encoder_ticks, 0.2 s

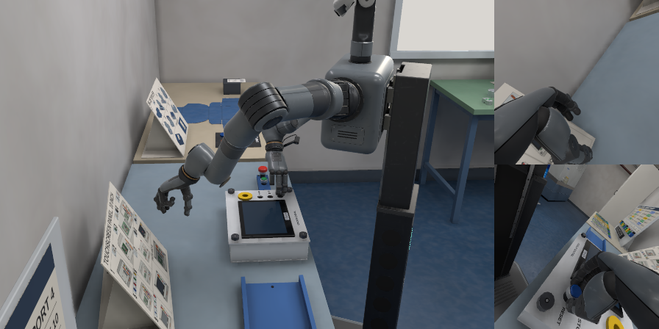R joints 29 54 -66 132 74 -56 -46, 290 -14 101, -2 7 -100, -42 90 7, 19, tips 17 29 123, 25 67 124, 6 63 123, -14 42 56. L joints 80 91 -124 119 16 -28 97, 521 329 152, -1 0 -100, -100 0 1, 57, tips 16 -10 124, 27 -83 125, 6 -83 125, -13 -40 66. Torso joints 762. Base. Camera -180 1557 928, 32 -85 -41, -93 -36 1
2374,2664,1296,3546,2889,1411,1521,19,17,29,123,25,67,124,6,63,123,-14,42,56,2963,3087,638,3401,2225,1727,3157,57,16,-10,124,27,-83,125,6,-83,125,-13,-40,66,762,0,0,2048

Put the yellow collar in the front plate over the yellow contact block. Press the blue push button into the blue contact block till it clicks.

2373,2662,1294,3543,2888,1412,1519,4,19,46,118,24,56,121,6,57,121,-13,42,56,2963,3087,638,3402,2225,1727,3157,57,16,-10,124,26,-84,125,6,-84,125,-13,-40,66,762,0,0,2048
